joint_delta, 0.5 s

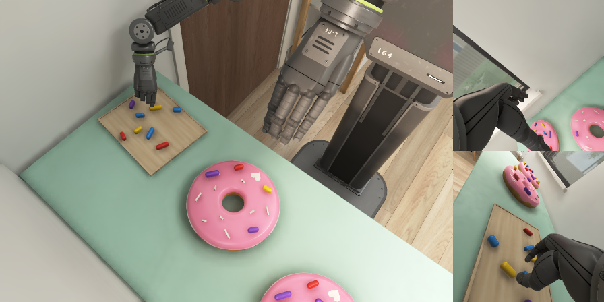R joints 5 68 -13 60 114 -60 -94, 427 -568 859, 13 -10 -99, 64 77 1, 13, tips 13 21 104, 13 57 105, 5 37 62, -8 34 55, -18 33 50. L joints 147 -3 -120 73 120 -69 65, 515 -90 1325, 0 0 -100, -100 0 0, 81, tips 13 10 103, 18 -89 104, 3 -90 105, -11 -90 102, -24 -88 86. Torso joints 785. Base. Camera 783 14 1683, -38 -31 -87, -63 77 1

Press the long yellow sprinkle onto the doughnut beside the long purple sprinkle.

R494484504486493519481501t500500500i501500500m500500500r500500500l500500500 B500500500
